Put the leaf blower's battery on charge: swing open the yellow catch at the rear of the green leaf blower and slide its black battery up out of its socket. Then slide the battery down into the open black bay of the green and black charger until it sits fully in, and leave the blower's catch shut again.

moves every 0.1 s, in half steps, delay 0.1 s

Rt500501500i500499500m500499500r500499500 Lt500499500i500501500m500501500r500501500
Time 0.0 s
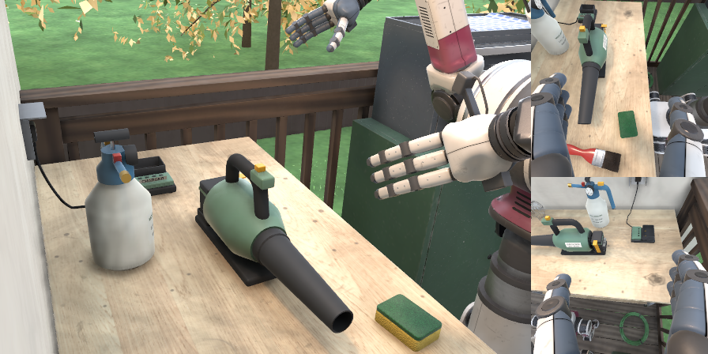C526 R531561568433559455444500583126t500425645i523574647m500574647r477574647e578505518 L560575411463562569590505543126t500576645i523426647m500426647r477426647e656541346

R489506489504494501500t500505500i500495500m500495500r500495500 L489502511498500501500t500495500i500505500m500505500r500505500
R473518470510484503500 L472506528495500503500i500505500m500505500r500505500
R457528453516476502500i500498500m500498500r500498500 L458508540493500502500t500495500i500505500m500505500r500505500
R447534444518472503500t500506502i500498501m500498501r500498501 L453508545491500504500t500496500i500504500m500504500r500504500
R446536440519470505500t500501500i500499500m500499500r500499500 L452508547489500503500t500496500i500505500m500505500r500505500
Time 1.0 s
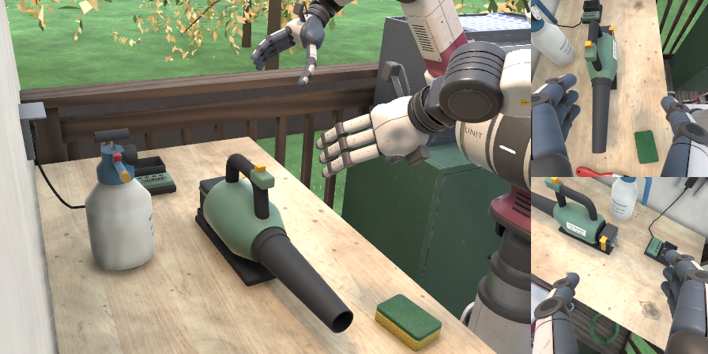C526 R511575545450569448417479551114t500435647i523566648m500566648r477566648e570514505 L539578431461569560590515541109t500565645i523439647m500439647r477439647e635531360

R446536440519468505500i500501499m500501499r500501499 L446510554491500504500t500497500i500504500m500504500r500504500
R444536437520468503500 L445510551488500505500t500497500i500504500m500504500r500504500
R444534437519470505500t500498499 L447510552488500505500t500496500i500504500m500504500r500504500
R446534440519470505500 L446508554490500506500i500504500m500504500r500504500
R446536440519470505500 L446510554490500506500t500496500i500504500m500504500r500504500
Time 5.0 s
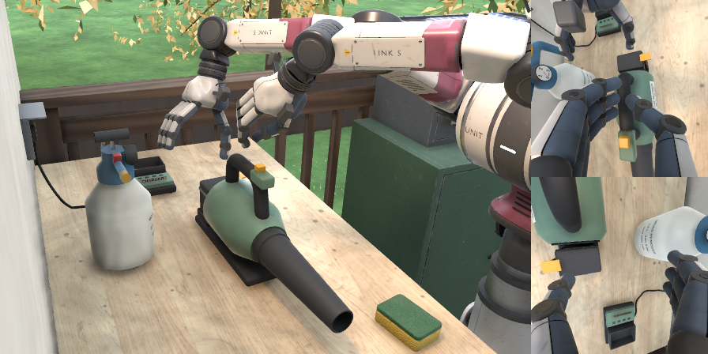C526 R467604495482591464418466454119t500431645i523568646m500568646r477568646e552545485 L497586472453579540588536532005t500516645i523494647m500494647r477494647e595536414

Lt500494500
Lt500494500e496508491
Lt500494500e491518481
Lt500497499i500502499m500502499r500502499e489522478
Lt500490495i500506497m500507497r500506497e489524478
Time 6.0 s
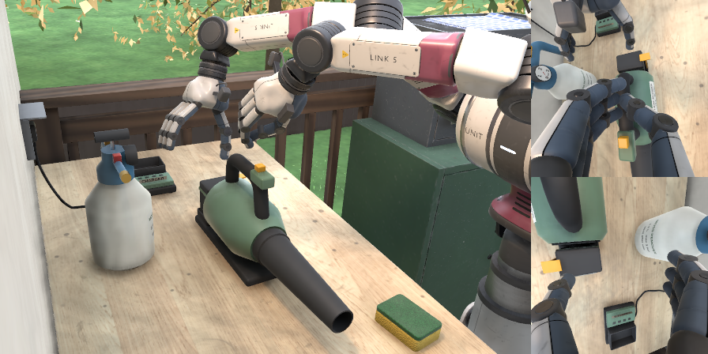C526 R467604495482591464418466454119t500431645i523568646m500568646r477568646e552539490 L497586472453579539588536532000t500508645i523499646m500494647r477499646e592541410

Re503458551
Re502462554
R499502498e500472546 L495504503t500498499
R500512492e498490522 L487510509e490516508
R501520490 L484516512e484526514
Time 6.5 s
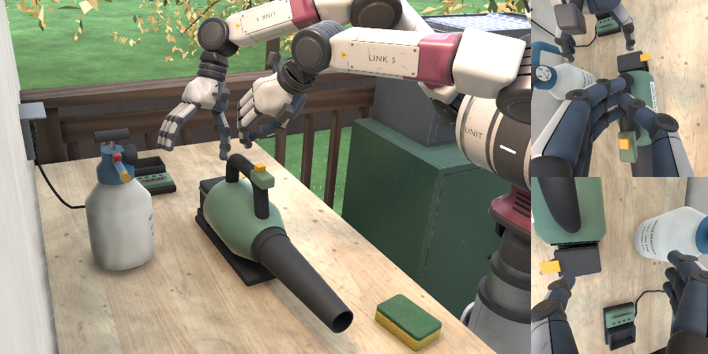C526 R467605494482591464418466454119t500431645i523568646m500568646r477568646e553529502 L496587473453579540588536532000t500509645i523498646m500494647r477498646e592541410

R501528488 L484520512
R499526489 L487520511
R503524490 L492520508t500497499
R504522493 L497522505
R503520497 L500524500
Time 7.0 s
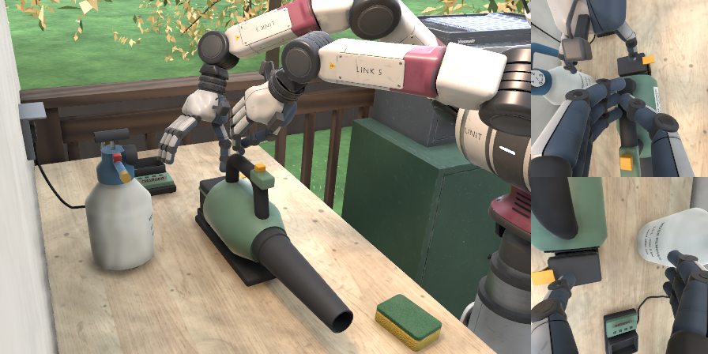C526 R468611491482591464418466454119t500431645i523568646m500568646r477568646e552531502 L493592476453579540588536532000t500509645i523498646m500494647r477498646e589546413

R504518499501500498500 L500524500
R506516502 L500522500i500501500m500505498r500502500
R507514504 L502524501
R514510510 L501526502
R519506513 L499530502t500495498i500502500m500506498r500506499
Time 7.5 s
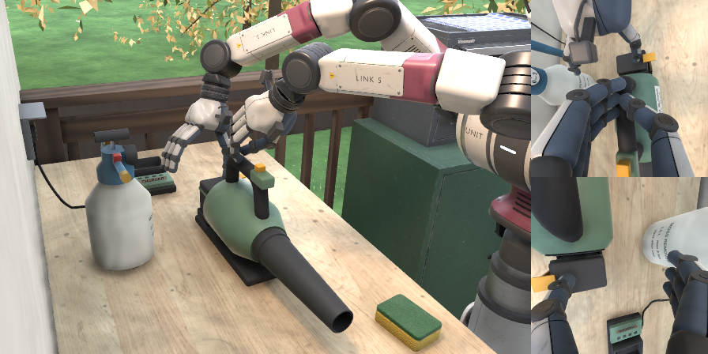C526 R469615492482592464418466454119t500431645i523568646m500568646r477568646e552532501 L493595475452578539587537532000t500508645i523499646m500494647r477494647e589547413

R523508515 L499530502
R529510516e516476509 Lr500507498
R535514522t500494498
R547518527502502501500t500487497
R556522530505504503500t500479495
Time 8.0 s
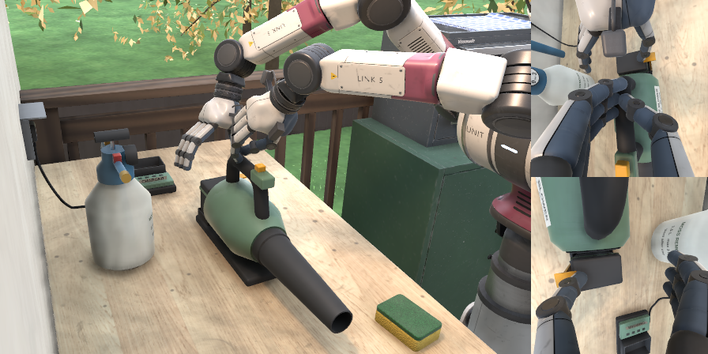C526 R477616496481591464418465454101t500449648i523568646m500568646r477568646e556527502 L493596476452578540587537532000t500508644i523500646m500494648r477493647e589547413

R558528530511504507500t500469493
R542526522509506511500t500483495
R527518514510506509500t500497499
R512510508t500504501
hold
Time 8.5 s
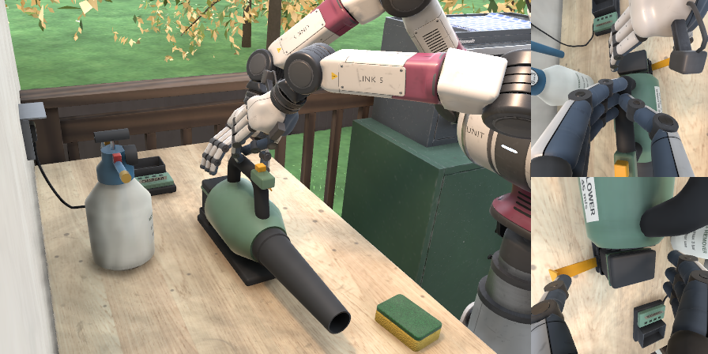C526 R489621502473592473419463455124t500427643i523568646m500568646r477568646e564520499 L493596476452578540587537532000t500508644i523500646m500494648r477493647e589547412

R494502498500500500500
R494502498t500501501
hold
R488504497t500506500i500494500m500494500r500494500 L494530498
R474508489e487510501 L494534498
R463514484500502500500t500505500i500495500m500495500r500495500 L494536498
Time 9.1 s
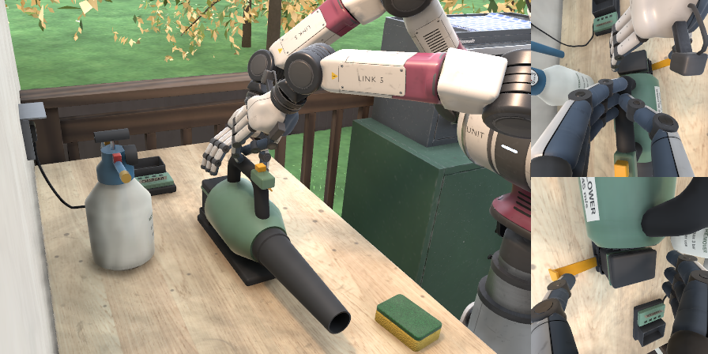C526 R488621502472592473419463455115t500432645i523565647m500565647r477565647e565520499 L493596476452578540587537532000t500508644i523500646m500494648r477493647e589547412

R461520483500504500500t500503500i500495500m500495500r500495500
R468528487t500502500i500495500m500495500r500495500 L492536498
R480534490t500502500i500495500m500495500r500495500
R487536494t500503500i500495500m500495500r500495500
R492534498t500504500i500495500m500495500r500495500
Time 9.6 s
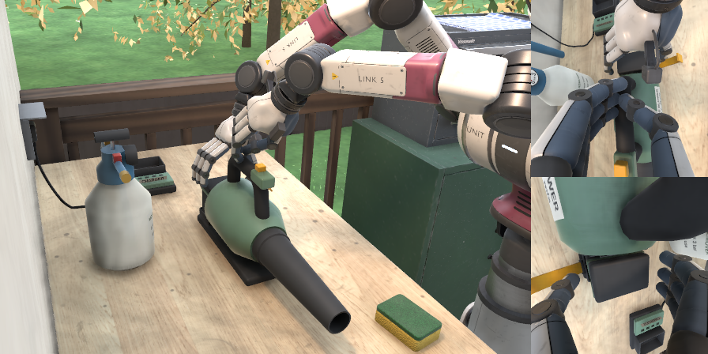C526 R482627499472592473418463457103t500437645i523557646m500557646r477557646e559526498 L493596476452578540587537532000t500507644i523500646m500494648r477493647e589547412

R494528498t500504500i500495500m500495500r500495500
Rt500504500i500495500m500495500r500495500
R494506498t500504500i500494500m500494500r500494500
Rt500504500i500494500m500495500r500495500
Rt500505500i500499500m500499500r500494500
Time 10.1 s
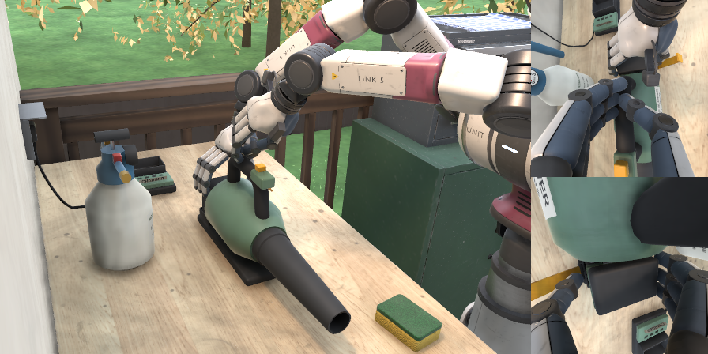C526 R481631498472592473418462457091t500442645i523551646m500550646r477550646e557528498 L493596476452578540587537532000t500507644i523500646m500494648r477493647e589547412

Rt500505500i500501500r500494500
Rt500505500r500499500
Rt500505500
Rt500505500
Rt500504500
Rt500504500r500499500
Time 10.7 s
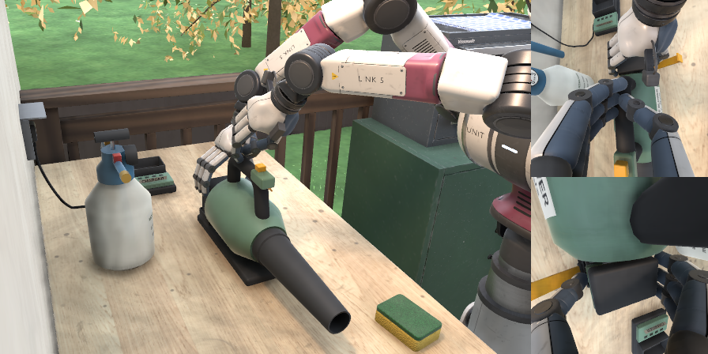C526 R481631498472592473418462456083t500450645i523552646m500551646r477549646e557528498 L493596476452578540587537532000t500507644i523500646m500494648r477493647e589547412

Rt500506500i500495500m500495500r500495500
Rt500516499i500489500m500490500r500489500
Rt500526497i500484500m500484500r500484500
Rt500526497
Rt500527496i500484500m500484499r500484499
Ri500485500r500484499
Rt500527496
R496500499
R496492499
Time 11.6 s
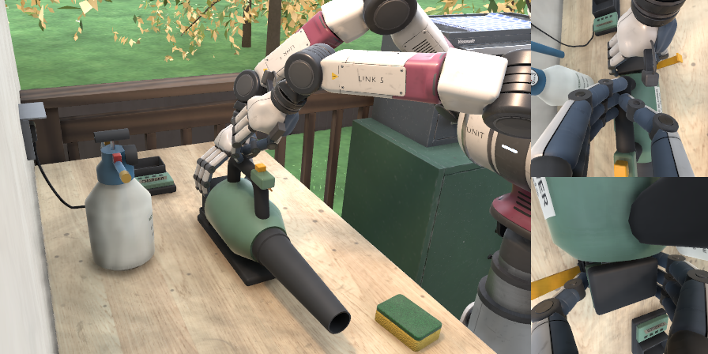C526 R481631498472592474418463456078t500452645i523549646m500548646r477547647e557528498 L493596476452578540587537532000t500507644i523500646m500494648r477493647e589547412

R496482501
R496472501
R495460503e516478509
R492462508
R486464513 L492534498
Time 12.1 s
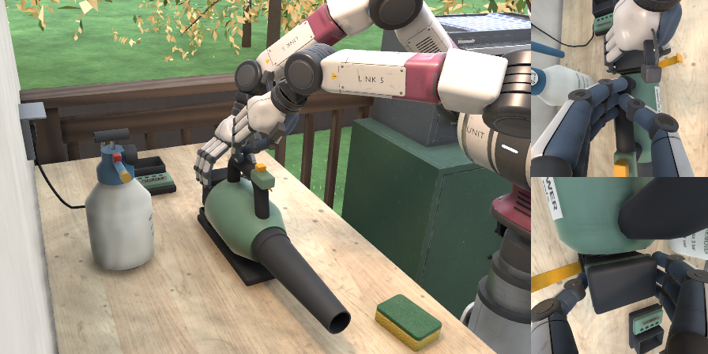C526 R481625499472592473418463456078t500452645i523548647m500547646r477546647e559526498 L493596476452578540587537532000t500507644i523500646m500494648r477493647e589547412

R482470520 L494526498
R482478520 L494522498
hold
L494522498
hold
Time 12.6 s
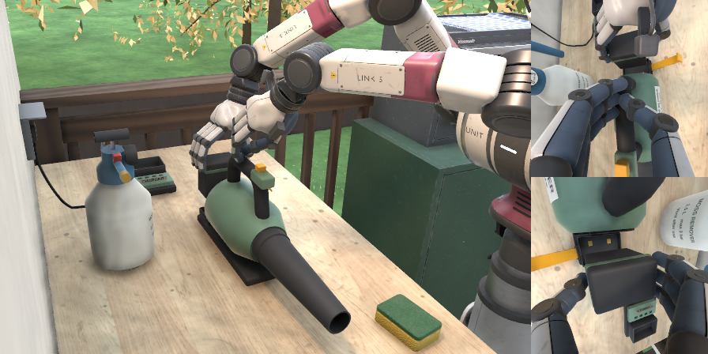C526 R479619503472592473418462457078t500452645i523548647m500547646r477546647e560524500 L493596476453579540587537532000t500508644i523500646m500494648r477494647e589547413

hold
hold
hold
R496504499
R494506498
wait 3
R477498523 L494514498t500499500i500497501m500503499r500503500
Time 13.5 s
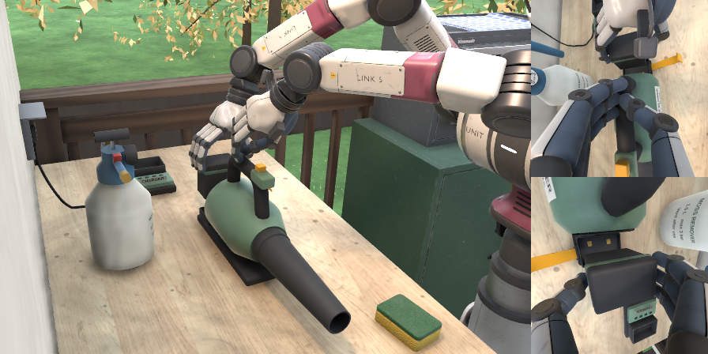C526 R478619503472592473418462457078t500452645i523548647m500547646r477546647e559524500 L493596476453579540587537532000t500508644i523500646m500494648r477494647e589547413

R454494546501500502500 L496504499t500521507i500474507m500480505r500480506
R435492565500502506500 L498488501t500548507i500445506m500447504r500448505
R429490572500502508500e456524554 L502472501t500564501i500431499m500438500r500439500
R426490575501502511500e455528560 L514456495t500552495i500450495m500456496r500457496
R422490574501502513500e455534560 L525456490t500532492i500471493m500473493r500473493
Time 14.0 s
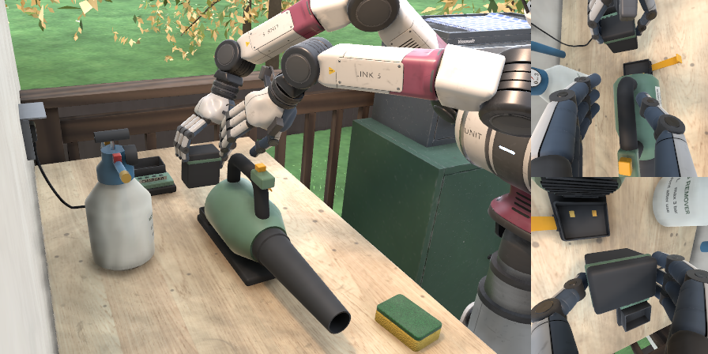C526 R466618515469591474419460457078t500452645i523548647m500547646r477546647e552528508 L493593476453579539588536532072t500543653i523455654m500453654r477454654e589546413

R421492570503502513500e456542554 L535458485t500516494r500486495e524464465
R419494571503502513500e458548555 L543460480500500500500m500492497
R421498570501502513500 L552464477
R426500567501502513500 L556466476
R434504561 L554472477
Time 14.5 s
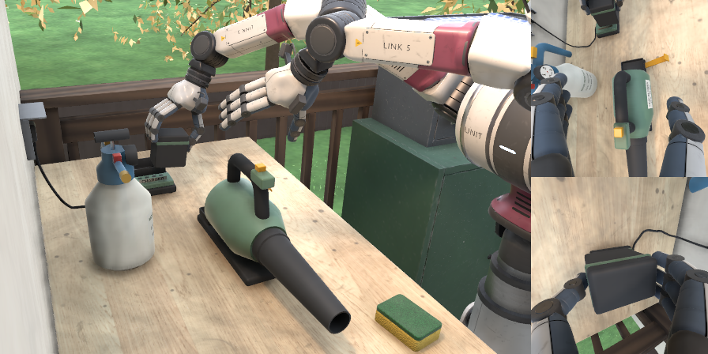C526 R445616534460588475423453457078t500452645i523548647m500547646r477546647e540540523 L503581472452579539587537532126t500574645i523427647m500427647r477426647e597535405

R440508552500502506500 L548476478
R451514543 L538480481
R462514533 L531484486
R481508518 L519490493
L507496498500502500500
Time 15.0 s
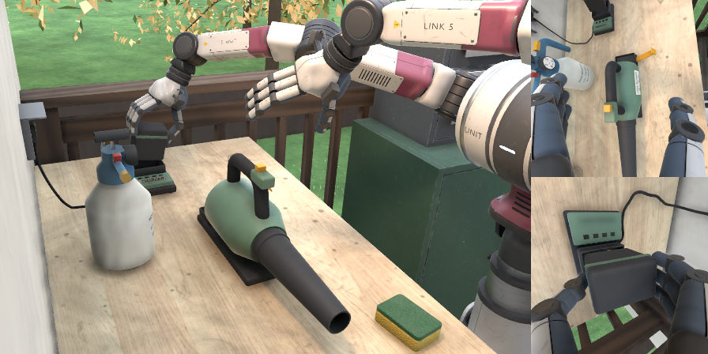C526 R431618547456587476424450458078t500452645i523548647m500547646r477546647e532560537 L514575467452579539587537532126t500576645i523426647m500426647r477426646e606527396

hold
L501502498
hold
R500498500
R500502500
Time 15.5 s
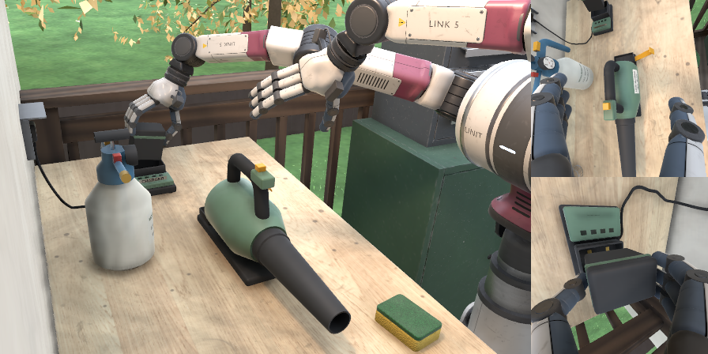C526 R430619548455586476425449458078t500452645i523548647m500547646r477546647e532562538 L515574466453579540588537531126t500576645i523426647m500426647r477426646e607526396

R502514499501500502500
R502522499
R501524498501500498500
R498526499
R498528501
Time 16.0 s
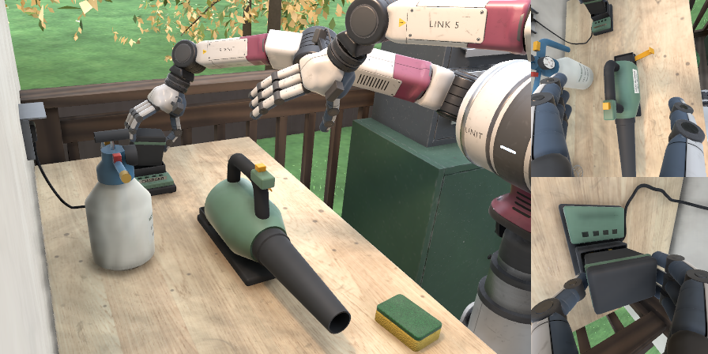C526 R430623547456586477425450458078t500452645i523548647m500547646r477546647e531563537 L515574466453579540588537531126t500576645i523426647m500426647r477426646e607526396

R496526501
R496526501
R496520501
R500514500499500498500
hold
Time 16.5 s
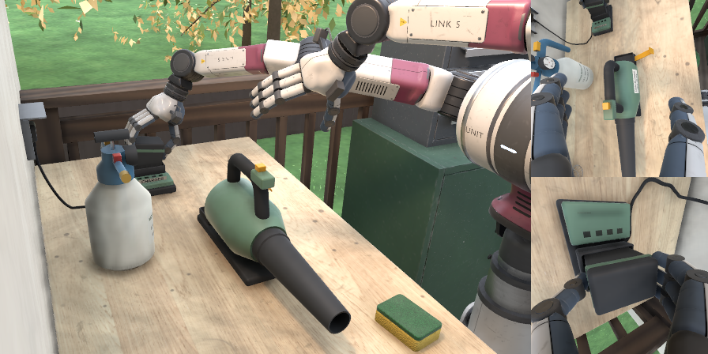C526 R429628547456586476425450458078t500452645i523549647m500548646r477547647e530569539 L516574466453579540588537531126t500576645i523426647m500426647r477426646e607526396

hold
hold
hold
hold
hold
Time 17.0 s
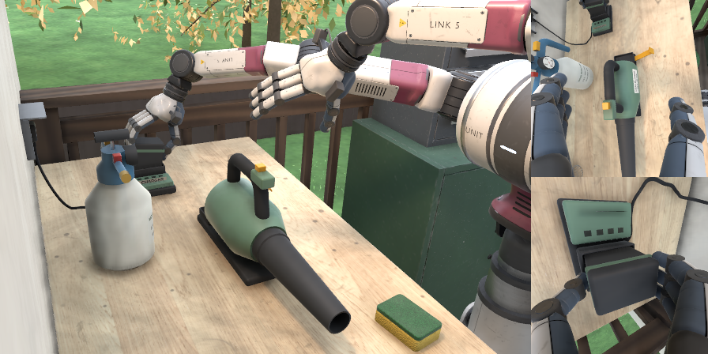C526 R429629547456587476424450458078t500453645i523549647m500548646r477547647e530570540 L515574466453579540588537531126t500576645i523426647m500426647r477426646e607527396

hold
R499510504502500501500t500513499i500493500m500492500r500492500
R499508504t500499500i500500501m500500501r500500501
Rt500498500i500502500m500501500r500501500
R499504502t500497500i500503500m500502500r500502500
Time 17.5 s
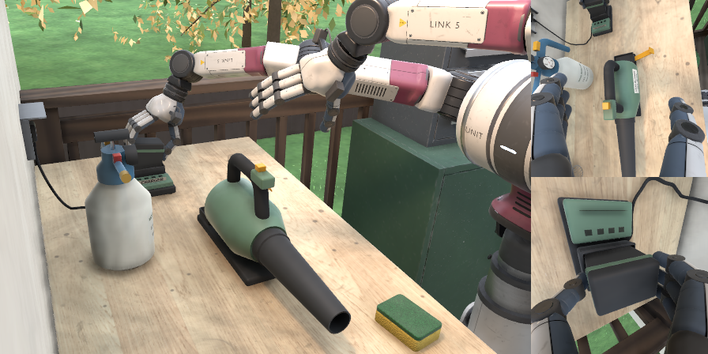C526 R429629547457587476424450458080t500452644i523550647m500550646r477549647e530571540 L515574466453579540588537531126t500576645i523426647m500426647r477426646e607526396

R499502502t500496500i500503500m500503500r500503500
R499494502t500491500i500507500m500507500r500507500
R504478501t500485500i500514500m500512500r500514499
R509460496t500477500i500522499m500525499r500523499
R527444485499500498500t500480500i500517499m500519499r500518499
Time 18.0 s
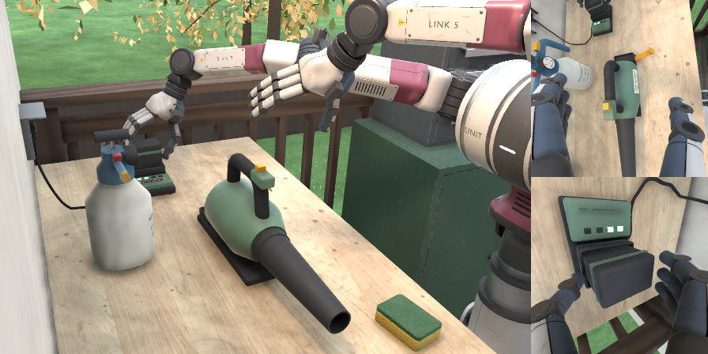C526 R429627547456587476424450458101t500441645i523561647m500560647r477560647e530569539 L515574466453579540588537531126t500576645i523426647m500426647r477426646e607526396

R547440473495500495500t500487500m500510500r500510500e527398460
R569452461493500494500i500501500e537384456
R588472451492498492500m500498501
R597486448492498490500
R599496448491498487500
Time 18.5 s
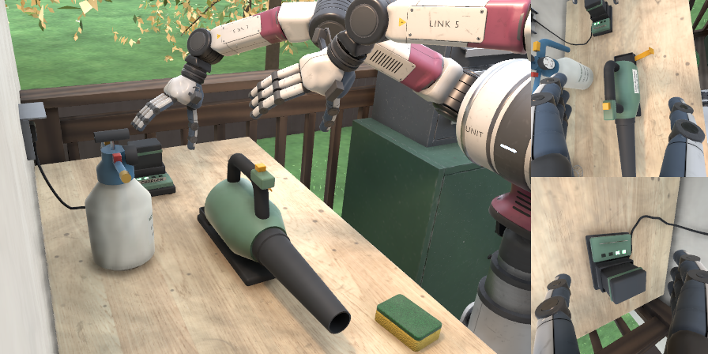C526 R446615538460587471422451460126t500424645i523575646m500575647r477574647e538543529 L515574466453579540588537531126t500576645i523426647m500426647r477426646e607526396

R597502448489496487500e545436473
R597506448488496484500e545444481
R597512448486496484500e541454486
R597518448486496482500e536462489
R595522447484496481500
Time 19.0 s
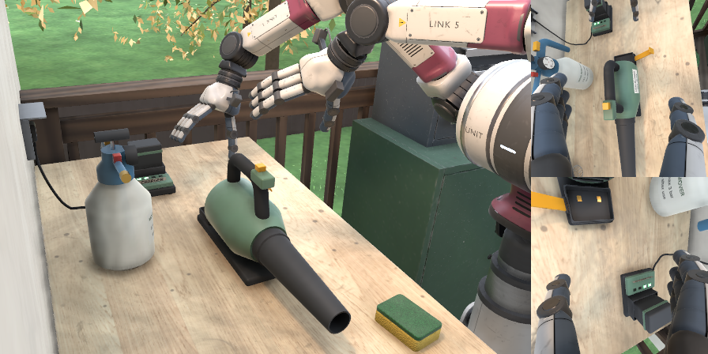C526 R472616524471587461418456463126t500424645i523574646m500574647r477574647e551525522 L515574466453579540588537531126t500576645i523426647m500426647r477426646e607526396

R590520450484496483500
R580518457488498484500
R561514467491498487500
R534510480494498492500
hold
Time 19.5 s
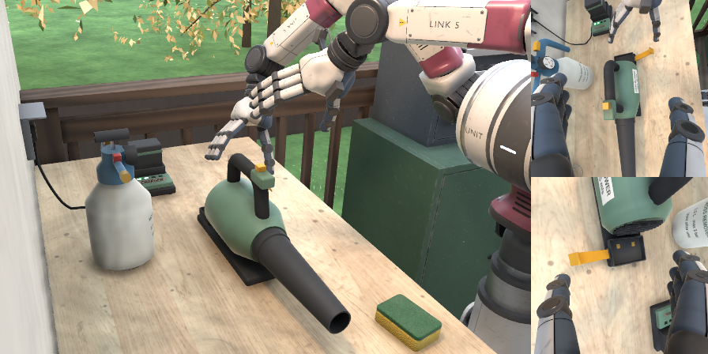C526 R492620513482586452414463466126t500424645i523574646m500574647r477574647e558518519 L515574466453579540588537531126t500576645i523426647m500426647r477426646e607527396

hold
hold
hold
hold
R499498502
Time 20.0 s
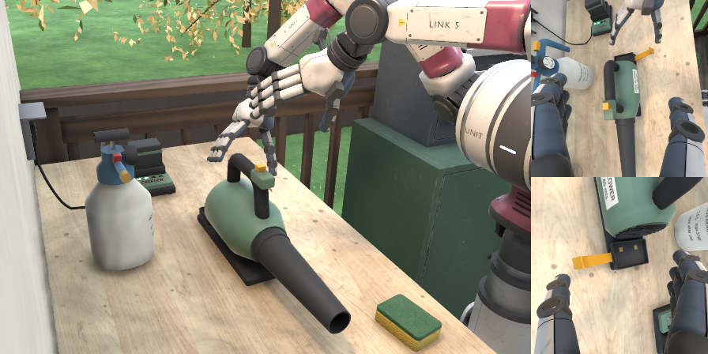C526 R493621513483585451414463466126t500424645i523574646m500574647r477574647e558518520 L515574466453579540588537531126t500576645i523426647m500426647r477426646e607526396

R501496502
hold
hold
hold
R502520492e492506506
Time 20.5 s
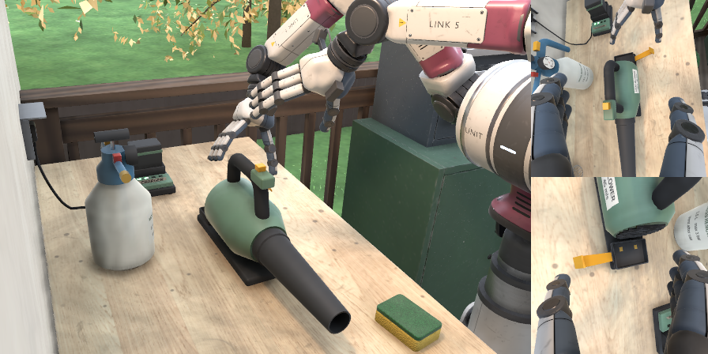C526 R493620513483585451414463466126t500424645i523574646m500574647r477574647e559518520 L515574466453579540588537531126t500576645i523426647m500426647r477426646e607526396

R503540482e484512504
R501554473e478520498
R496550468
R485512471499496498500
R470470473499492496500
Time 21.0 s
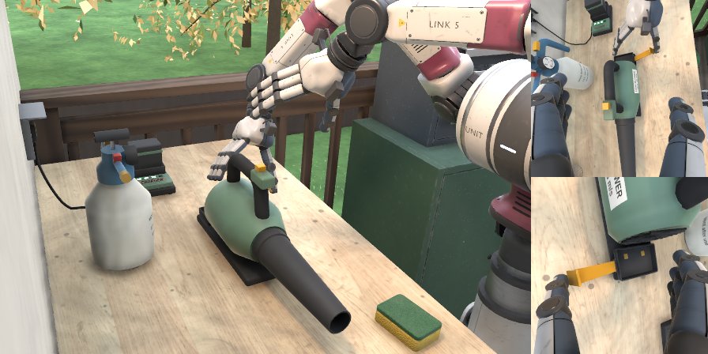C526 R493630507484586451414464465126t500422644i523574646m500574647r477574647e554522519 L515574466453579540588537531126t500576645i523426647m500426647r477426646e607526396

R466458474498486491500t500503501
R468470473500482485500t500504501
R473484476500480484500t500503501
R479490478502480484500
R483494479504480485500t500499500
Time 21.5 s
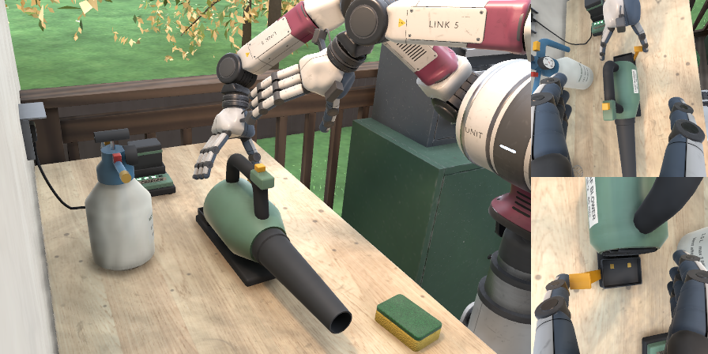C526 R485623501501587450416473452126t500425645i523574646m500574647r477574647e550528514 L515574466453579540588537531126t500576645i523426647m500426647r477426646e607526396

R487500480506482485500
R489504480507482483500
R491506481509484484500
R494508484510484484500
R496508484510484484500
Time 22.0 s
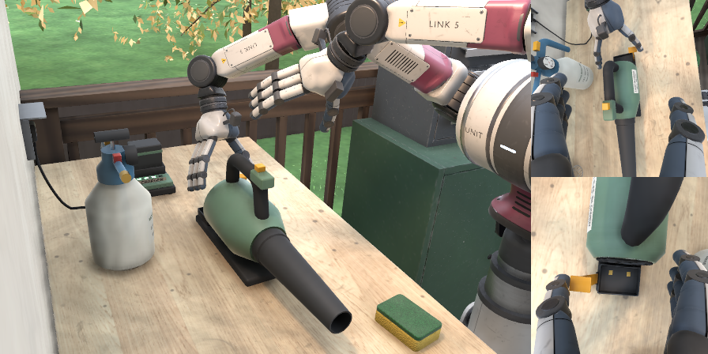C526 R483623496522588458422490438126t500424645i523574646m500574647r477574647e543539510 L515574466453579540588537531126t500576645i523426647m500426647r477426646e607526396

R498508485510484486500
R499508487509486488500
R500506494
R501502498
hold
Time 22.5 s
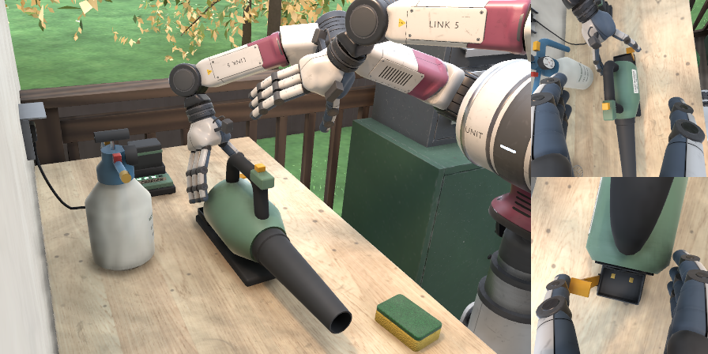C526 R483625493535588468429502429126t500424645i523574646m500574647r477574647e538550508 L515574466453579540588537531126t500576645i523426647m500426647r477426646e607526396

hold
Rt500505500i500495500m500496500r500496500
Rt500512500i500487500m500488500r500488500
Rt500508500i500488500
Rt500497500i500501500m500490499r500490499
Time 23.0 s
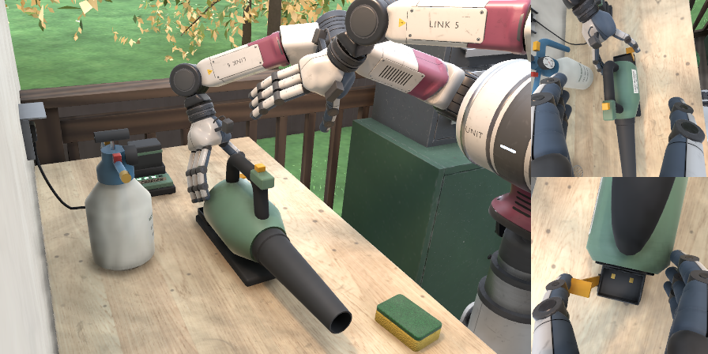C526 R483625493534588467429502430119t500429645i523570646m500566647r477566648e539550508 L515574466453579540588537531126t500576645i523426647m500426647r477426646e607526396

Rt500504502i500495502m500502500r500502500
R500500500t500517505i500489504m500499502r500499502
Rt500529505i500483504m500491503r500493503
Rt500530505i500481504m500487503r500489503
Rt500527503i500477504m500486502r500490501
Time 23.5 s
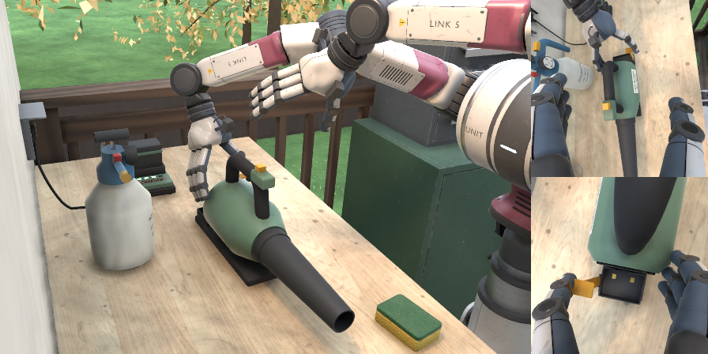C526 R483625493534588467429502430112t500434647i523570646m500563648r477559649e539550508 L515574466453579540588537531126t500576645i523426647m500426647r477426646e607526396

Ri500475504m500486502r500493500
Ri500473503m500486501
Rt500521501i500472503m500486501r500497500
Rt500522500i500471503m500486501r500497500
Rt500517501i500480504m500491501r500498500
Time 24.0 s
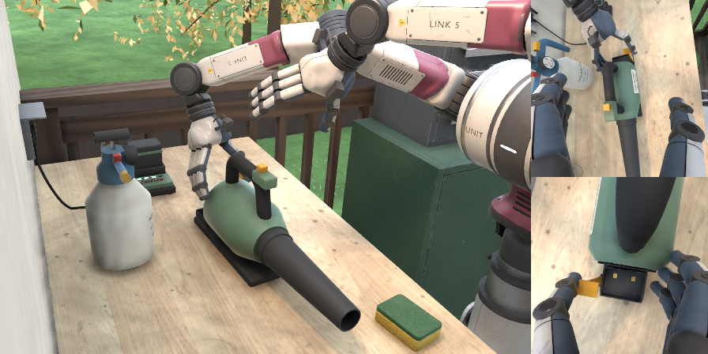C526 R483624493534588467429501430102t500439647i523569646m500559648r477550650e539550508 L515574466453579540588537531126t500576645i523426647m500426647r477426646e607526396

Rt500506501i500493502m500498500r500501500
Rt500499501i500501500m500502500r500503500
Rt500498501i500503500m500504500r500504500
Rt500497501i500504500m500505500r500505500
Rt500498501m500505501r500505501
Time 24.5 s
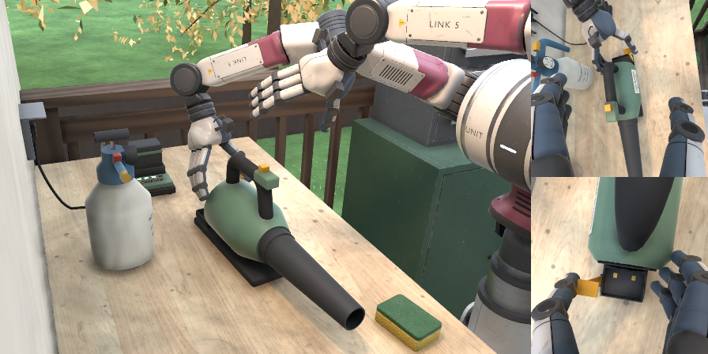C526 R483625493534588467429501430108t500436647i523572645m500561648r477552650e539550508 L515574466453579540588537531126t500576645i523426647m500426647r477426646e607526396

R500500500t500493500i500503501m500507500r500512500
Rt500491498i500501501m500509499r500514499
Rt500492498r500515497
Rt500495498i500498501m500505499r500511497
hold
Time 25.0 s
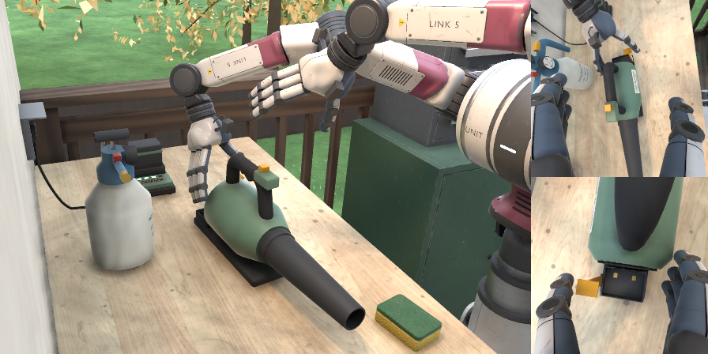C526 R483625493534588468429502430126t500427646i523575646m500572647r477569649e539550508 L515574466453579540588537531126t500576645i523426647m500426647r477426646e607526396

R500498500t500498499
hold
R500496500
R499490502
R499474510498502508500
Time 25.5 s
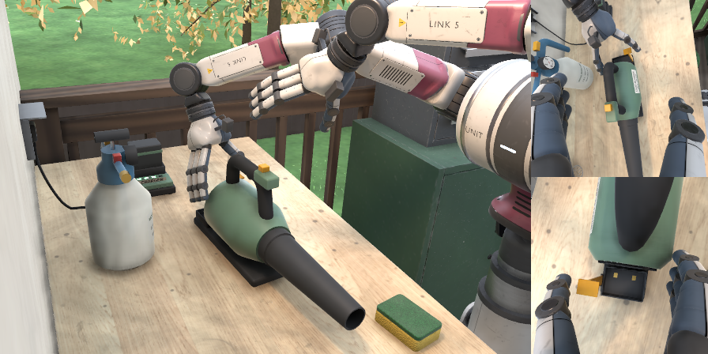C526 R483624493534588468429502430126t500425645i523574647m500574647r477573647e539550508 L515574466453579540588537531126t500576645i523426647m500426647r477426646e607526396

R502458523498506516500e526438511
R504446538495508526500
R504442553494510531500
R502440563493512535500
R501444565493512535500
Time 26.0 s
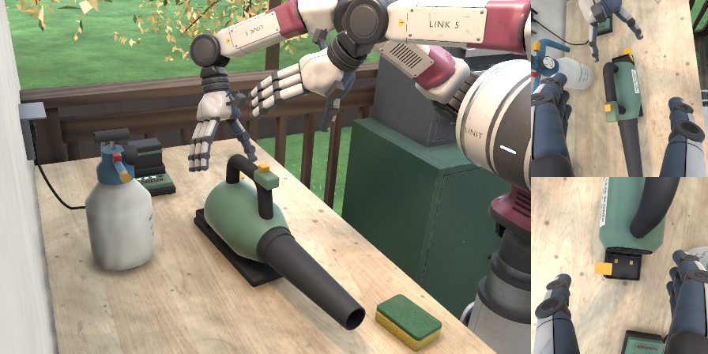C526 R483612502514591462426484435126t500425645i523574647m500574647r477573647e547534511 L515574466453579540588537531126t500576645i523426647m500426647r477426646e607526396

R501452556494510529500
R503464542498506522500
R502480523499504512500
hold
R498500501
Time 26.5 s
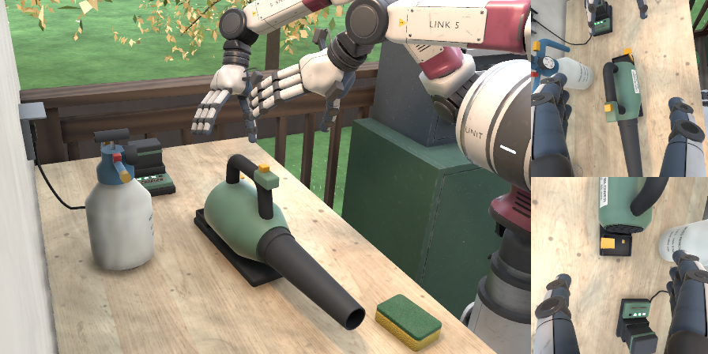C526 R483602513492590458427466441126t500425645i523574647m500574647r477573647e558519517 L515574466453579540588537531126t500576645i523426647m500426647r477426646e607527396

hold
R500500500
hold
hold
hold
